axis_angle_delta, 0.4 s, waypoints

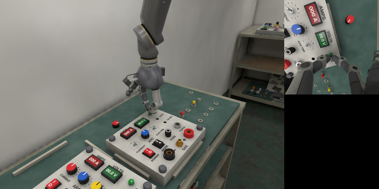R 595 19 95, 3 -2 -100, 95 -32 4, 2, tips 0 -15 175, 30 125 157, 0 10 178, -30 125 157. Base. Camera 179 510 501, 60 -65 -48, -75 -66 -5

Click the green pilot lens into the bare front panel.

position: 0.0 0.0 -1.5; gripper: 0.0; thumb: 0.0 0.5 0.0; index: 0.0 0.0 0.0; middle: 0.0 -0.4 0.0; ring: 0.0 0.0 0.0
base: 0.0 0.0 0.0
